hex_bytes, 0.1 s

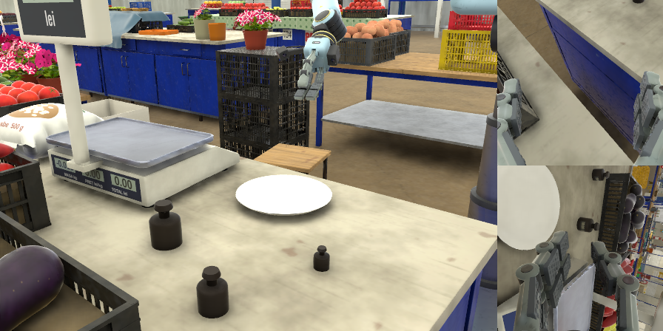R 114 199 996, -35 50 -79, -21 -87 -45, 24. L 424 203 449, -85 47 -25, -17 20 96, 104. Camera 1262, -1 35 94, 100 3 0

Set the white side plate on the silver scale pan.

7FF7C0829800800800C5A800800800800800800000
